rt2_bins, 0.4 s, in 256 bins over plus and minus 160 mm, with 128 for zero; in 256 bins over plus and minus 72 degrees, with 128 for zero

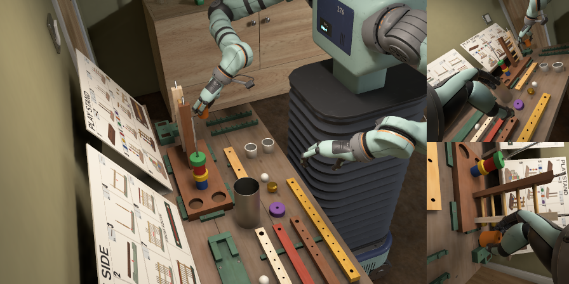R 469 -81 147, 22 -39 -89, 87 49 0, 27, tips 12 19 104, 18 57 105, 3 59 105. L 292 331 202, 9 -35 -93, -87 43 -25, 57, tips 12 -4 105, 18 -74 106, 3 -74 105. Base. Camera 691 941 882, -18 -75 -64, -95 30 -9

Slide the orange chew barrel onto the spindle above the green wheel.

0 120 185 178 128 128 128 217 128 126 129 129 129 128 128 128 128 128 128 128 128 128 128 73 128 128 128 128 128 128 128 128 128 128 128 128
